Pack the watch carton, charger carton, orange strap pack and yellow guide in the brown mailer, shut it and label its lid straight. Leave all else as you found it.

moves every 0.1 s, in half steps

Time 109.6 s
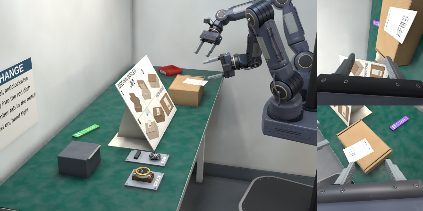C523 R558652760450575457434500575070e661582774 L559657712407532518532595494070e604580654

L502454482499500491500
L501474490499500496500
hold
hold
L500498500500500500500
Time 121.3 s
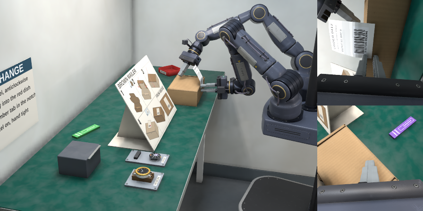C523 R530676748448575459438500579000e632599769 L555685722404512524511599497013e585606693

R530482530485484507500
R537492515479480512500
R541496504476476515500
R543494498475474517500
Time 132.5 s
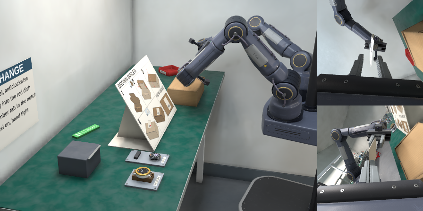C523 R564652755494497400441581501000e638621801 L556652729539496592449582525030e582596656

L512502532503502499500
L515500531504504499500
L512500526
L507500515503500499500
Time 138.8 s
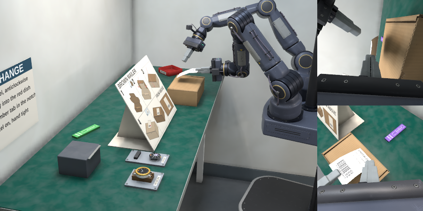C523 R535658751448575460439500579000e641593772 L549665735404512525512599497000e591593680

R501502496502494501500 L501516498
R498506493502488501500 L499536497500498500500
R495512490500482500500 L497548497
R497514486498478499500 L499544497499500497500
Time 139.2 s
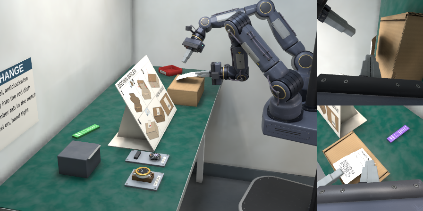C523 R534660750451576456433500575000e639595773 L549672735404512525512599497000e588597685

R497518484500474500500 L501530496496500488500
R497518484500472500500 L503516497493500478500
R495516483500472500500 L503506499492500469500
R497516486500474500500 L503502499491500465500
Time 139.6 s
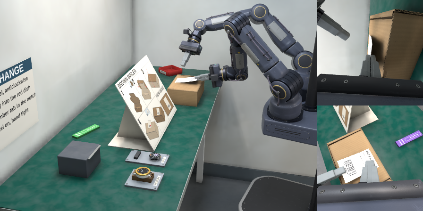C523 R533664747461576448420500560000e632602775 L549677735407527524526596493000e588596681

R497518486500474500500 L503500499491500465500
R497520486499474502500 L503500499491500465500
R496522482499474502500 L500502500491500465500
R495526479500476500500 L498502499491500467500
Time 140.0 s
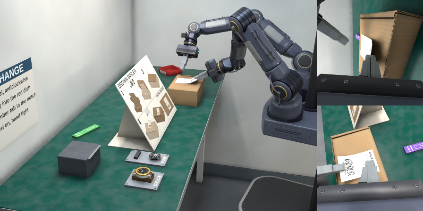C523 R532668744471575441410500544000e626609775 L549677735417551521549586487000e591589670

R494530476500482500500 L498502499493500472500
R495530477500490500500 L500500500495500479500
R497528480
R498524482500498500500
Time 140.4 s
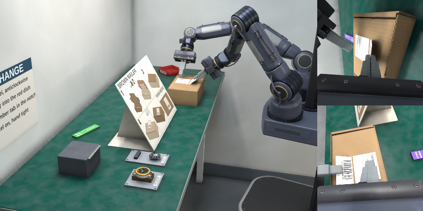C523 R530675740477575439406500535000e621615773 L548677735426564519562577484000e592588665

R500514489
hold
hold
R503506499
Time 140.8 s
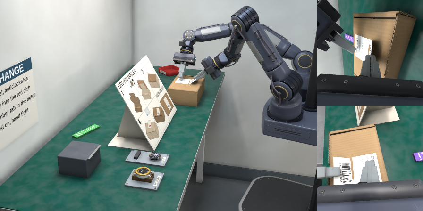C523 R530677738477575438406500535000e620616773 L548677735426564519562577484000e592588665

R503512499
R503514499
R502510501
R502508501
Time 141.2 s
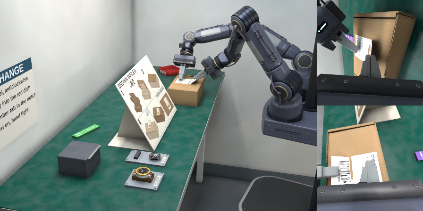C523 R530679738477575438406500535000e620617773 L548677735425564519562577484000e592588665

R502506501
hold
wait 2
R510496497
R519486494
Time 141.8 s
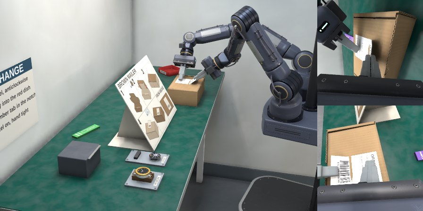C523 R531679738477575438406500535000e620617773 L548677735425564519562577484000e592588665

R533486491
R543492488
R535502491
R518508496
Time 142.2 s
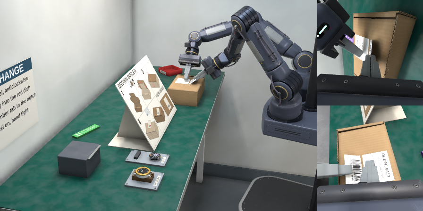C523 R537678736477575438406500535000e626610775 L549677735426564519562577484000e592588665

R507512498
R504512499
hold
R503506499
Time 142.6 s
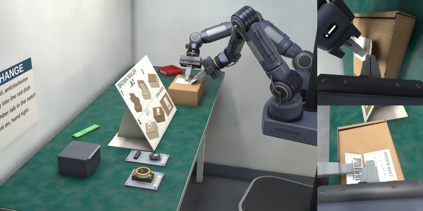C523 R538680736477575438406500535000e626610776 L549678735426564519562577484000e592588665

hold
hold
L502498501500500500513
hold
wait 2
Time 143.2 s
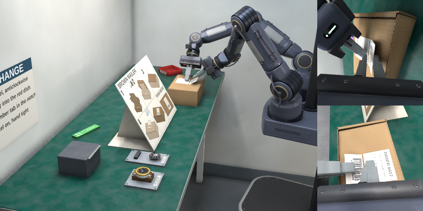C523 R538680736477575438406500535000e626610776 L548678735426564519562577484013e592588665

hold
hold
hold
hold
hold
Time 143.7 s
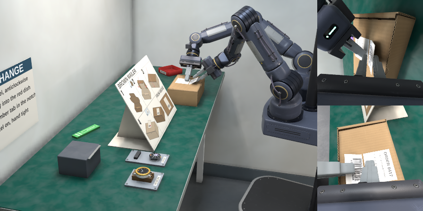C523 R538680736477575438406500535000e626610776 L549677735426564519562577484013e592588665

L506496496
L510492495
L515490495
L517490495
